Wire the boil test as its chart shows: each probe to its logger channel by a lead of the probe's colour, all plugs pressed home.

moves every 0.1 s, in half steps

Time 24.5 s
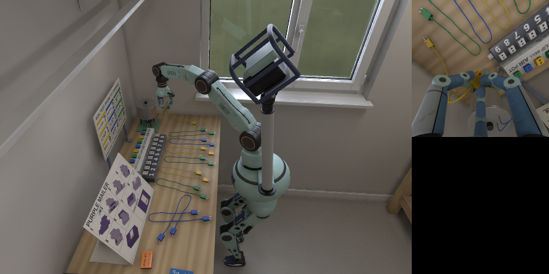C539 R436751635506600498406505467017t500480646i508505641m483511646e505681589

R404494422577482480500i504502502m503491497
R406494423578478489500t500507497i499500500m507490495
R404500422575474496500t500508496i496498498m510490494
R412516429563476501500t500510496i495497497m512489493
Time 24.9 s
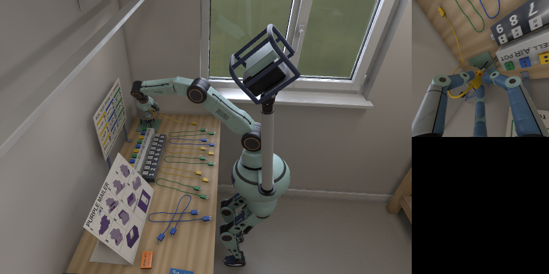C539 R416750620508586551412530463018t500480645i509505642m482510646e494681567

R424536444546480501500t500511495i495497497m513488492
R445550464527486503500
R469552481512494502500
R487538494m511487493
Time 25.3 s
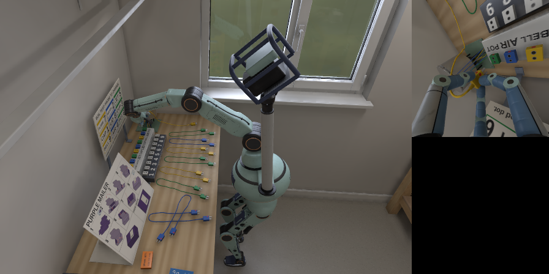C539 R406760613503576565415536462014t500480645i505503640m484511646e487689559

R496522499t500506498i505502503m506489496
Rt500504498i509505504m501493498
hold
Ri505503502
